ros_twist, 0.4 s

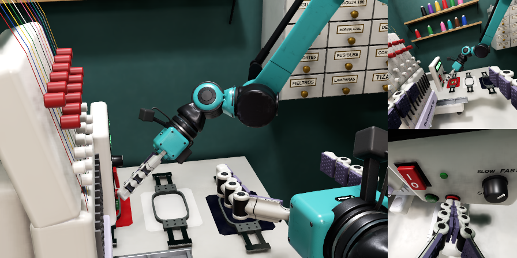R 756 -318 1004, 74 23 -64, -1 -94 -34, 0. L 597 118 1267, 12 -99 -7, -99 -12 -4, 116. Camera 773 597 1533, -16 -90 -40, -98 18 -1

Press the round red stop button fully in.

right_twist: {linear: {x: -0.073, y: -0.034, z: 0.019}, angular: {x: 0.29, y: -0.02, z: 0.00}}
right_gripper: {position: 0.040}
left_twist: {linear: {x: 0.004, y: 0.001, z: -0.001}, angular: {x: 0.00, y: 0.00, z: 0.00}}
left_gripper: {position: 0.116}
